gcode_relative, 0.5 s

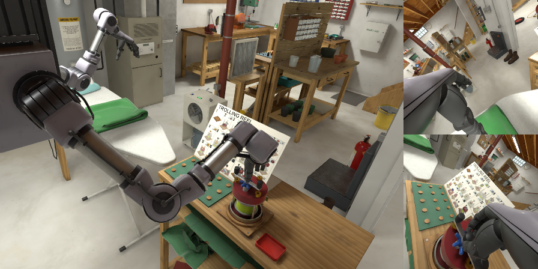R 549 -470 207, 0 0 -100, 80 60 0, 14, tips 15 31 124, 22 61 125, 5 61 125, -11 40 63, -27 37 57. L 593 424 415, 0 0 -100, -100 0 0, 96, tips 15 12 123, 26 -105 124, 5 -106 125, -16 -106 122, -40 -102 103. Base. Camera -107 -871 805, 61 61 -51, 73 -68 7

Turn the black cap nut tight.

T1 G91 G1 X-0.2 Y-0.1 Z-0.6 A0.1 B0.2 C-36.6 S0.0
T1 M100 (thumb) 0.1 -5.0 2.8
T1 M100 (index) 0.0 1.6 1.2
T1 M100 (middle) 0.0 1.3 2.0
T1 M100 (ring) -0.1 1.0 -3.8
T1 M100 (little) -0.1 1.0 -3.3
